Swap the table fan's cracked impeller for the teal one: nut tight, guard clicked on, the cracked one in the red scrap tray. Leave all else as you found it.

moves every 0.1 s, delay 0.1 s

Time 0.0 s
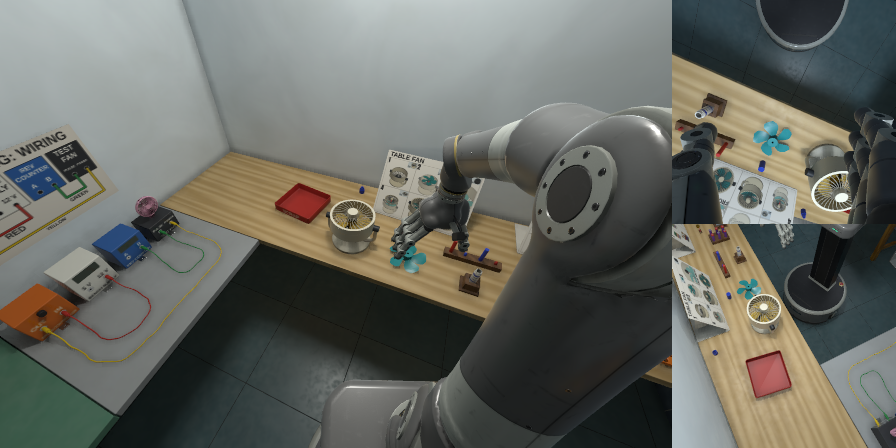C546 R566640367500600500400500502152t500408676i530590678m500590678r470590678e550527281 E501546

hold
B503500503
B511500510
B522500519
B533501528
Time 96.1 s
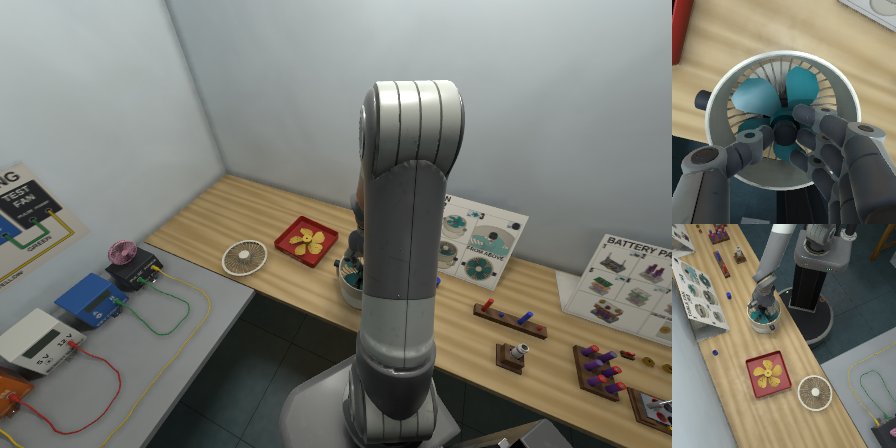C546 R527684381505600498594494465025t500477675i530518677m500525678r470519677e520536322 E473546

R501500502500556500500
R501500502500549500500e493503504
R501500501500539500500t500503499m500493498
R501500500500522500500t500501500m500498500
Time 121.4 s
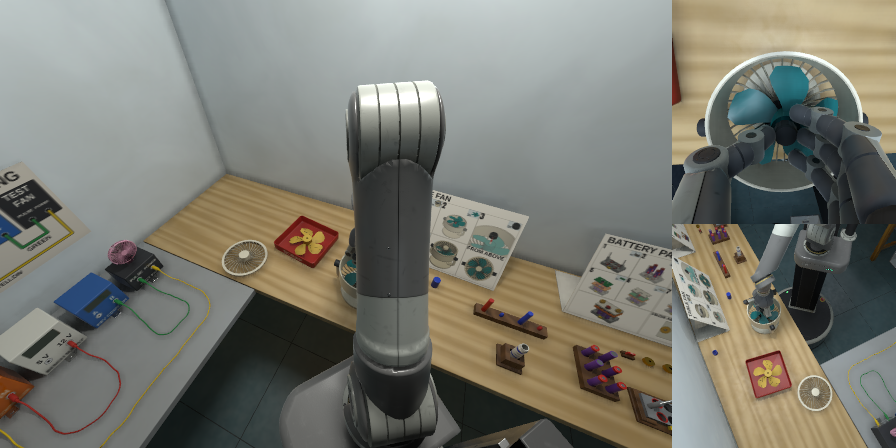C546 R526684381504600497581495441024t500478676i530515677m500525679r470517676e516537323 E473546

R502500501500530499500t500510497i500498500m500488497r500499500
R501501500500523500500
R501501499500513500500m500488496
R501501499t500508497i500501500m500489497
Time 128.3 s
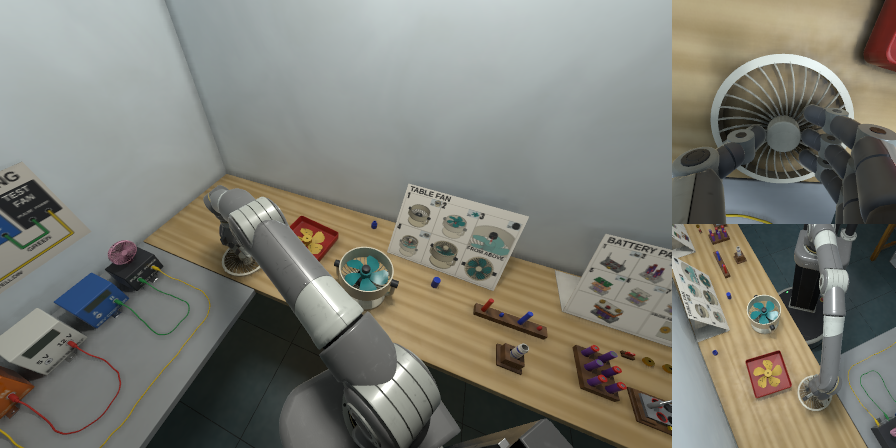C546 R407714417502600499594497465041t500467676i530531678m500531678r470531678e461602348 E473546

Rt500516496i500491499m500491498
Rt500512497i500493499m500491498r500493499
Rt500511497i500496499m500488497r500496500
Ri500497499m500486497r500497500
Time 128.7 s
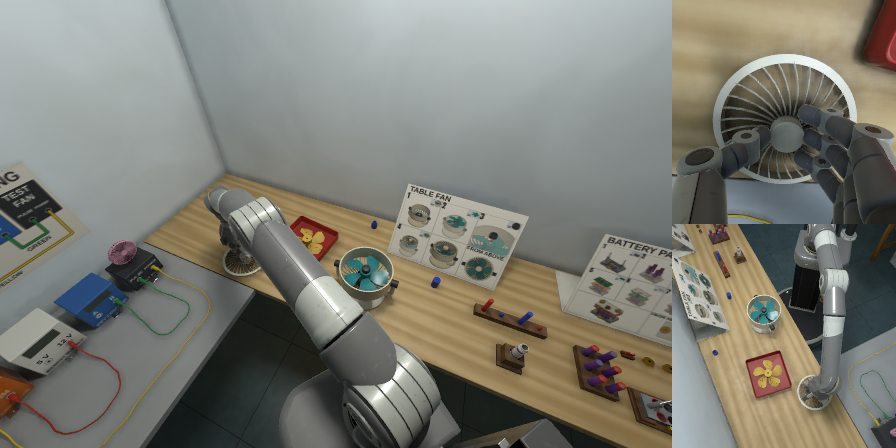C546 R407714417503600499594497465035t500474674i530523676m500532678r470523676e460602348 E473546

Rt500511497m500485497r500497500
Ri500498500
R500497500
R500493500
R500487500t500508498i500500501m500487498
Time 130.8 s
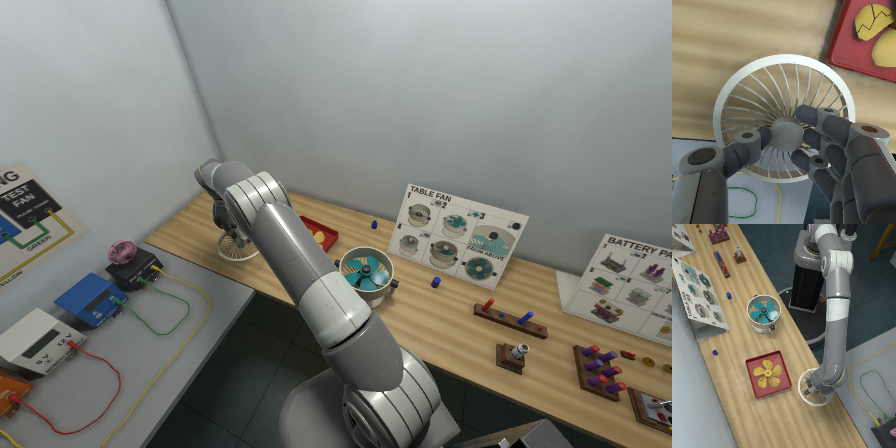C546 R413683415502600500594498465035t500473675i530521677m500532679r470521677e468577342 E473546

R549476485t500502500i500503501m500491498r500503501
R554486484t500501500i500503501m500492498r500503501
R555491484
R555491484i500502500m500493498r500502500
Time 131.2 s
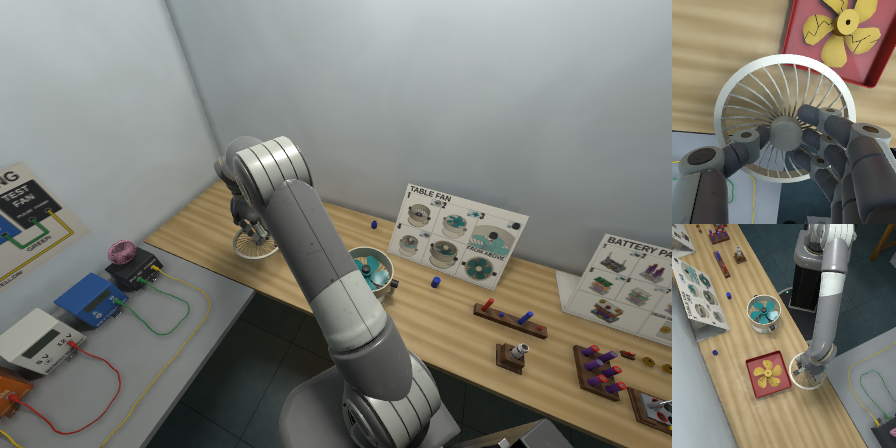C546 R436676409502600500594498465036t500471676i530524678m500531679r470524678e480558335 E473546

R555491484t500502499
R555492483m500494499
R555492483t500502499m500495499
R555492484t500504499m500493499
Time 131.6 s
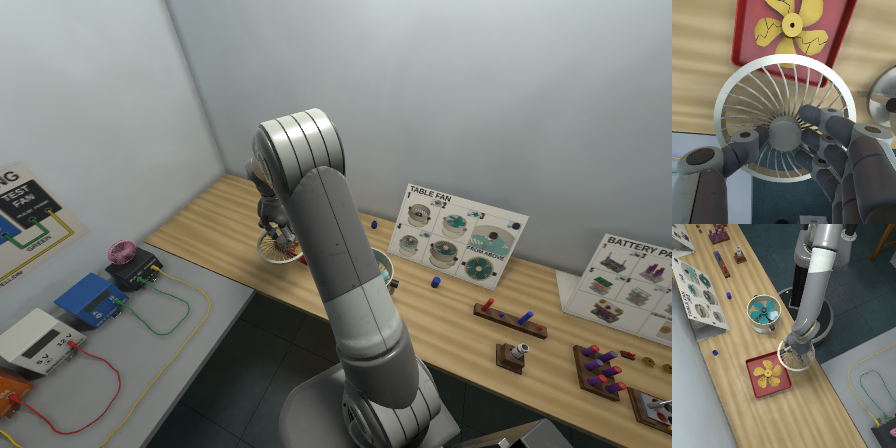C546 R457672402502600500594498465037t500470676i530525678m500530679r470525677e489548330 E473546

R555492484t500506498i500499500m500493498r500499500e529480486
R555493484t500508498i500498500m500492498r500498500
R555495484t500507498
R554497483
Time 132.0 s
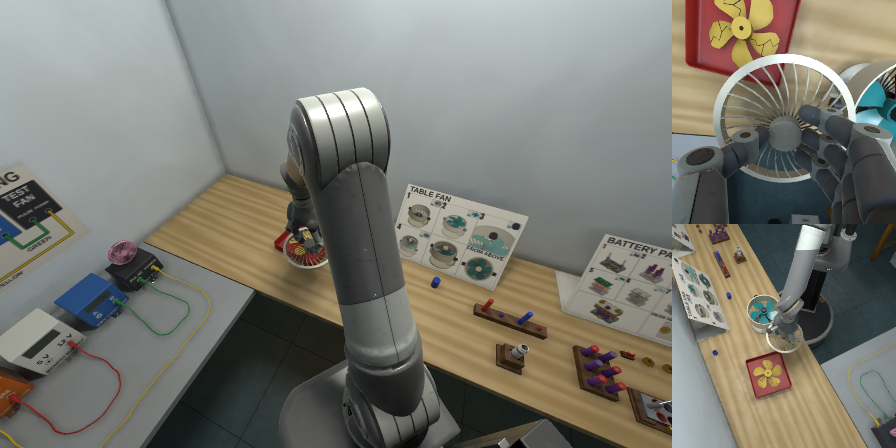C546 R484669394502600500594498465036t500471676i530524678m500530679r470523677e505538321 E473546

R554498483t500505499m500493498
R555498483t500504499i500501500r500501500
R555498483t500503499m500494498
R554499483t500502499i500502500r500502500
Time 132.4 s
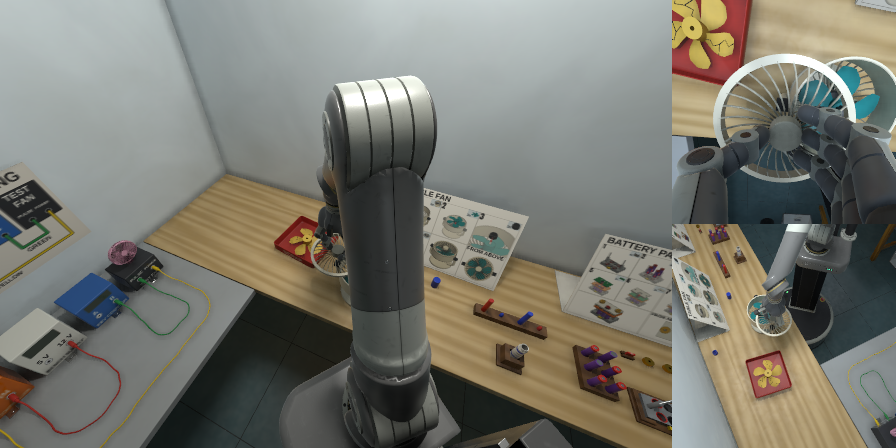C546 R509669387502600499594498465036t500471676i530524678m500531679r470524677e514533314 E473546

R548503484m500494499
R540507487t500505499i500499500m500493499r500500501
R524511493t500508498m500492498r500498500
R510512497t500511497i500496499m500490498r500496499
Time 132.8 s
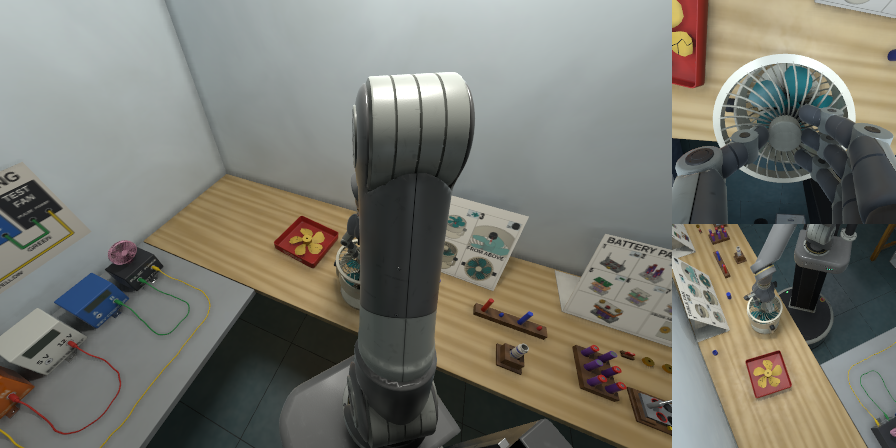C546 R525671381502600499594498465036t500471676i530525678m500530679r470525678e518531312 E473546

R502508499t500509498i500498500m500491498r500497499
Rt500506498m500492498r500499500
R500500500t500504499i500502500m500492498r500502500
Rt500502499i500502500m500493498
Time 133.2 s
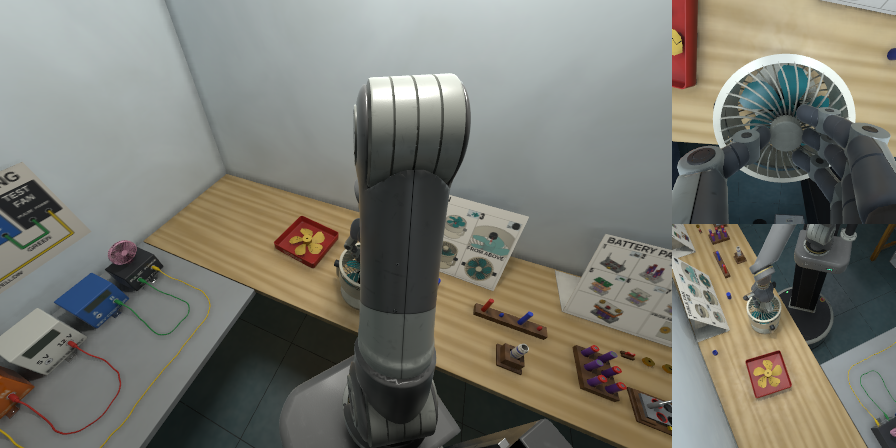C546 R527674381502600499594497465036t500472676i530523677m500531679r470522677e519532314 E473546

Ri500502500r500502500
Rt500502500r500502501
R500501500t500504499m500492498r500501500
R499505501499500499500t500506498i500499500m500491498r500499500
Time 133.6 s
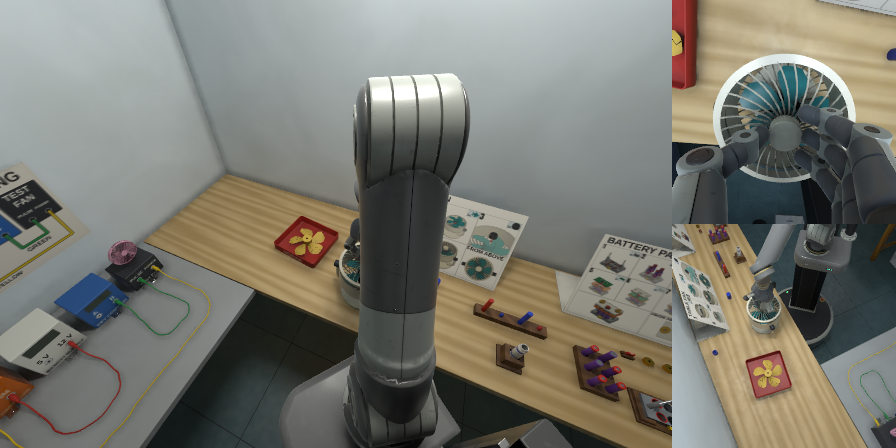C546 R527674381502600499594497465036t500471676i530525677m500530679r470525678e519532315 E473546

R499507501499500498500t500507498m500492498
R499507500
R500507499
R500506500
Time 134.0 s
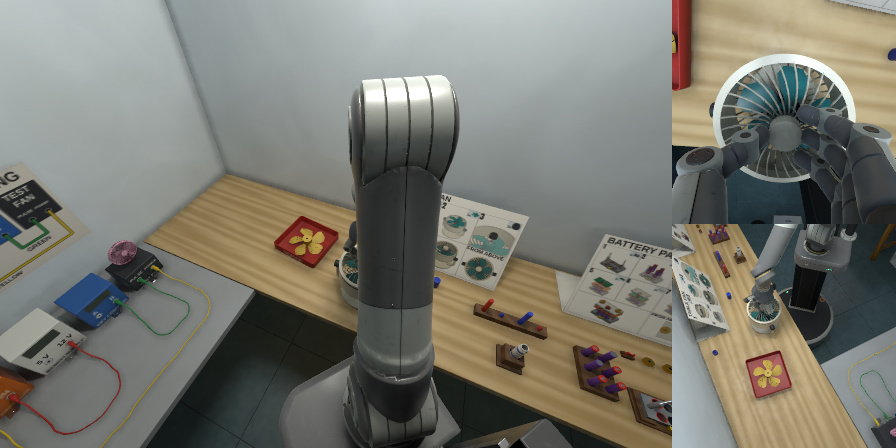C546 R526677381504600498594495465036t500471676i530524677m500530679r470523677e518534317 E473546

R500506501t500505499m500493498
R500506500i500501500
R500504499t500503499r500501500
hold
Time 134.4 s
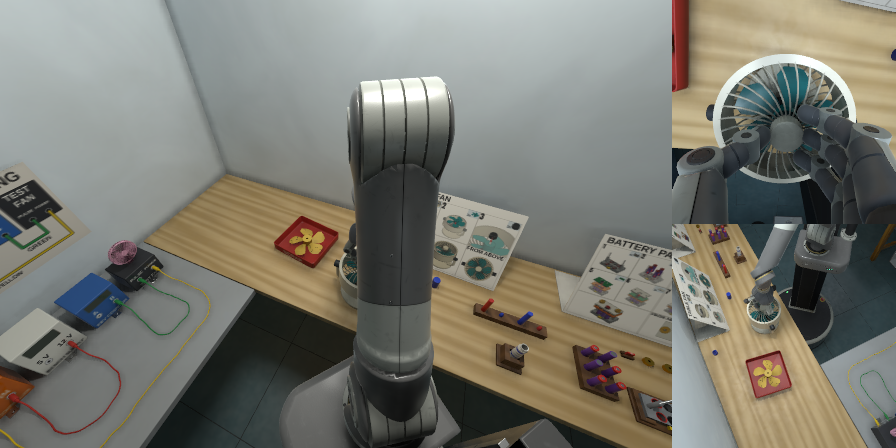C546 R526679381504600499594496465036t500472675i530524677m500532679r470524677e518534319 E473546

hold
Rt500505499i500499500m500489498r500499500
Rt500507498i500497499m500488497r500497499
Rt500508498m500487497
hold
Rt500507499m500488498
R500500500m500489498
R500498499t500506499
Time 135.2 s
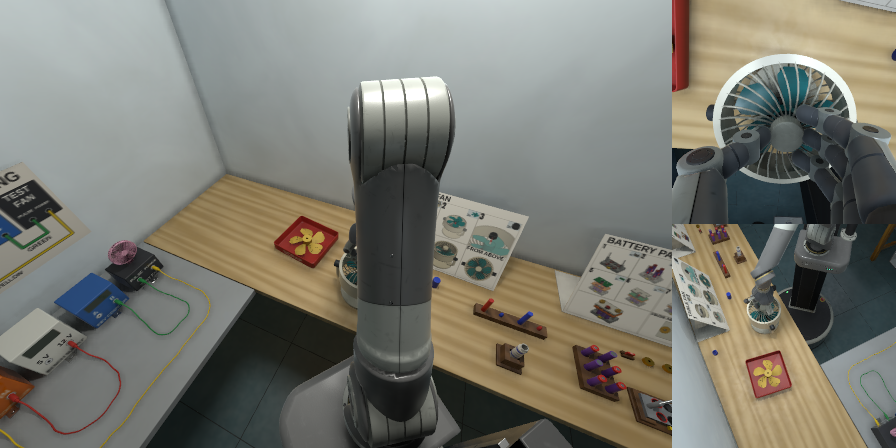C546 R526679381504600499594496465035t500473675i530522677m500532679r470521677e518534319 E473546

R500497499t500505499i500501501m500490498r500501501
R500496500t500503499i500502501m500491498r500502501
Rt500502499i500502501m500492498r500502501
Ri500502500r500502500
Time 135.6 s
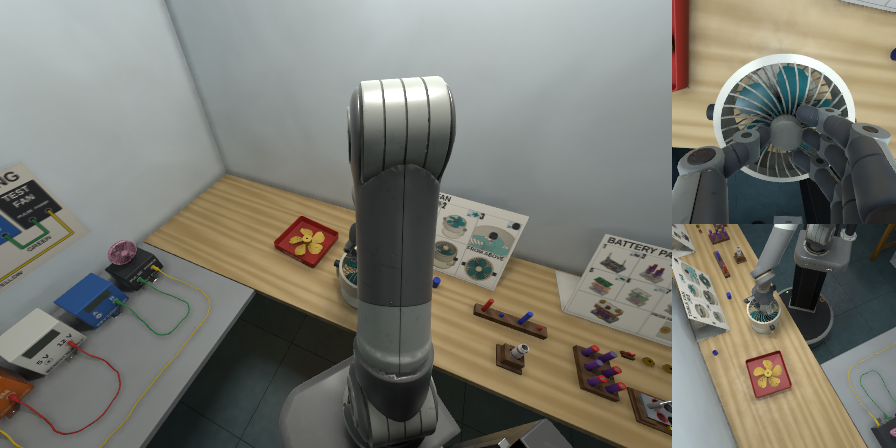C546 R526678381504600498594495465036t500472676i530523677m500531679r470523677e518534318 E473546

Rt500502499m500493498
Ri500502500r500502500
Rt500501500i500501500m500497499r500501500
Rt500501500i500499500m500500501r500499500
Rt500498500i500501500m500502500r500501500
